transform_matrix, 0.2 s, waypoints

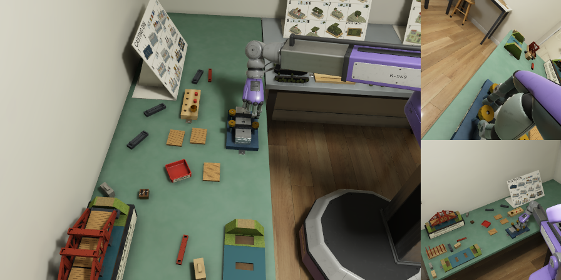R 637 -140 78, -1 0 -100, -2 100 0, 22, tips 15 26 122, 24 63 123, 6 63 123, -8 32 78, -18 32 70. Base. Camera 758 807 975, 3 -66 -75, -100 -7 2
matrix: -1.000 -0.023 -0.005 0.637 -0.023 1.000 0.003 -0.140 0.005 0.004 -1.000 0.078; gripper: 0.022; thumb: 0.015 0.026 0.122; index: 0.024 0.063 0.123; middle: 0.006 0.063 0.123; ring: -0.008 0.032 0.078; little: -0.018 0.032 0.070
base: 0.000 0.000 0.000

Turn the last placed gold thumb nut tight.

matrix: -0.955 0.295 -0.005 0.637 0.295 0.955 0.005 -0.142 0.006 0.003 -1.000 0.077; gripper: 0.003; thumb: 0.018 0.050 0.114; index: 0.022 0.052 0.120; middle: 0.006 0.054 0.118; ring: -0.008 0.031 0.074; little: -0.017 0.032 0.067
